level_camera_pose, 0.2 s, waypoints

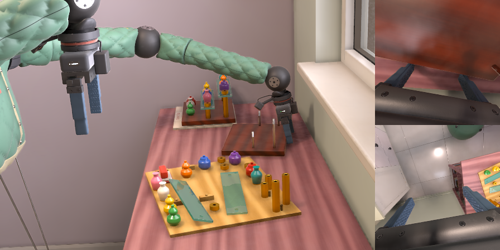R -194 283 944, 0 100 0, 4 0 100, 110. L 316 682 1880, 19 98 -4, 21 0 98, 100. Base. Camera 1463, -2 31 95, 100 7 0
R452571486500600500504500600110 L579670720519598496521500598100 B500500500

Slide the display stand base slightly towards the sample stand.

L577671720
